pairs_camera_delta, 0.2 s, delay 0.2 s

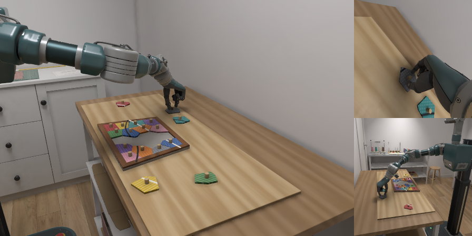R -18 -56 1261, 0 92 38, 69 -28 67, 13, tips 15 28 124, 16 67 125, 6 44 74, -9 40 66, -22 39 59. Base. Camera 460, -1 -93 -38

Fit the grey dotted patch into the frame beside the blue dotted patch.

position x=-1 y=+4 z=+2 rotation rx=+0.0 ry=+0.0 rz=-0.1 grip=-10 thumb thumb_x=+0 thumb_y=+6 thumb_z=+0 index index_x=+0 index_y=-7 index_z=+0 middle middle_x=+0 middle_y=+0 middle_z=+0 ring ring_x=+0 ring_y=+0 ring_z=+0 little little_x=+0 little_y=+0 little_z=+0
